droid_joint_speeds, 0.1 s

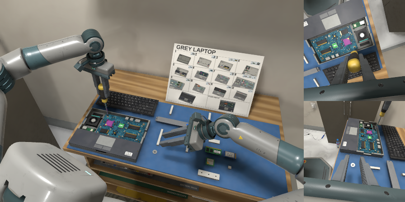R joints 84 75 -87 131 -66 42 -35, 467 -183 940, 15 78 -61, 98 -19 -1, 32. L joints 105 23 -93 85 104 -94 -141, 654 98 995, 0 0 -100, 38 92 0, 29. Torso joints 608. Base. Camera -56 -180 1696, 69 6 -72, 8 -100 0

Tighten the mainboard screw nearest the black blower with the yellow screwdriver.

[0.00, 0.00, 0.00, 0.00, 0.00, 0.00, 0.00, 0.75, 0.06, -0.02, -0.01, -0.01, 0.04, -0.02, 0.24, 0.85, 0.000, 0.000, 0.000, 0.00]
